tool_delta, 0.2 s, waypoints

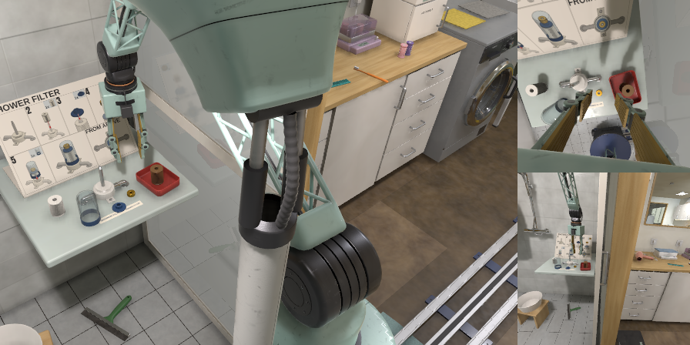R -341 957 1200, 0 100 0, 92 0 39, 60. Base. Camera 1116, 5 64 76, 100 -7 0

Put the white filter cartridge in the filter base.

R492442501500500495500 B500500500
